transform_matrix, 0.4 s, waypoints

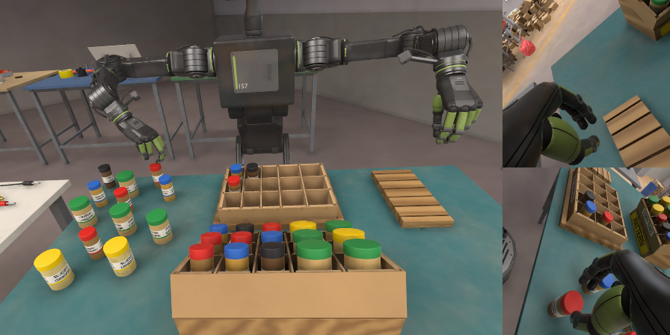R 354 -331 909, -1 0 -100, 34 94 0, 38, tips 14 21 125, 24 74 126, 6 73 125, -9 40 66, -22 39 59. L 480 457 1005, 0 -1 -100, -100 0 0, 15, tips 15 -32 124, 24 -62 126, 7 -62 125, -10 -41 66, -21 -39 59. Base. Camera 1116 46 1317, -85 -7 -51, -4 100 -7
right matrix: -0.940 0.341 -0.007 0.354 0.341 0.940 -0.001 -0.331 0.006 -0.003 -1.000 0.909; gripper: 0.038; thumb: 0.014 0.021 0.125; index: 0.024 0.074 0.126; middle: 0.006 0.073 0.125; ring: -0.009 0.040 0.066; little: -0.022 0.039 0.059
left matrix: -0.005 -1.000 -0.004 0.480 -1.000 0.005 -0.007 0.457 0.007 0.004 -1.000 1.005; gripper: 0.015; thumb: 0.015 -0.032 0.124; index: 0.024 -0.062 0.126; middle: 0.007 -0.062 0.125; ring: -0.010 -0.041 0.066; little: -0.021 -0.039 0.059
base: 0.000 0.000 0.000

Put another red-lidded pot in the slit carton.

right matrix: -0.940 0.342 -0.008 0.355 0.342 0.940 -0.002 -0.331 0.007 -0.005 -1.000 0.875; gripper: 0.044; thumb: 0.015 0.018 0.125; index: 0.024 0.076 0.126; middle: 0.006 0.076 0.125; ring: -0.010 0.040 0.066; little: -0.021 0.039 0.059
left matrix: -0.005 -1.000 -0.004 0.480 -1.000 0.005 -0.007 0.456 0.007 0.004 -1.000 1.005; middle: 0.007 -0.062 0.124; ring: -0.010 -0.041 0.065
